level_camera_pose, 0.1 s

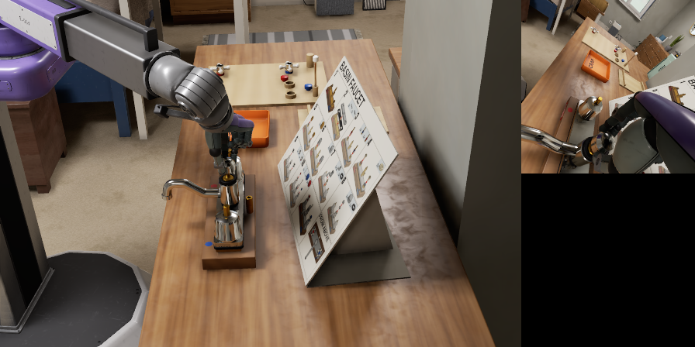R -94 675 1130, 0 100 0, 33 0 94, 26, tips 14 25 122, 23 64 123, 7 66 122, -8 28 64, -17 31 56. Camera 824, -2 53 85, 100 4 0
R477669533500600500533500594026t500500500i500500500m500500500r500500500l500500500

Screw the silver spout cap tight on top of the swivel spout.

R477670533500600501533500594010t502519495i498489497m500492497r500500499l500500501
